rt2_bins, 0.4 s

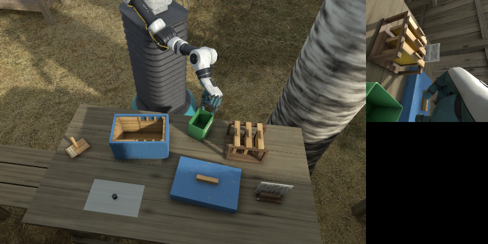R 723 -247 189, 21 -53 -82, 95 29 5, 16, tips 15 25 125, 15 68 126, 7 43 74, -10 40 66, -22 39 60. Base. Camera 1198 -777 1037, -46 38 -80, 63 78 1

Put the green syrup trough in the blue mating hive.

0 129 129 127 128 128 128 214 128 128 128 128 128 128 128 128 128 128 128 128 128 128 128 126 126 129
